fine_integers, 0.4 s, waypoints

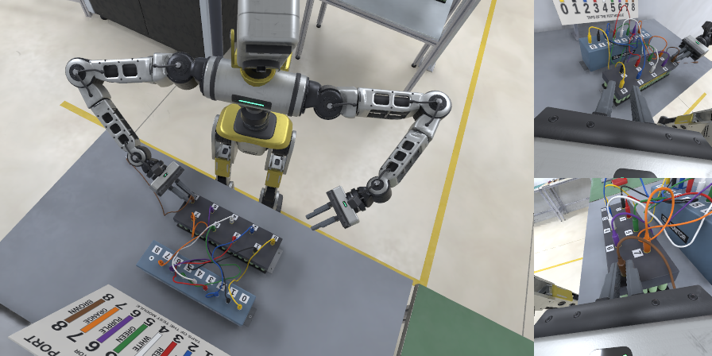R 340 -148 112, 35 86 -38, 93 -38 1, 12. L 380 248 233, 47 -75 -47, -85 -53 0, 26. Base. Camera 717 92 1102, -46 0 -89, -19 98 9
34036,-14829,11180,-18182,-12333,-12250,1150,38033,24783,23286,20358,-11305,12257,2571,0,0,0

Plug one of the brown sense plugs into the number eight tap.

34019,-14935,11336,-18201,-12345,-12242,2550,38034,24782,23316,20359,-11312,12263,2571,-1,-14,1
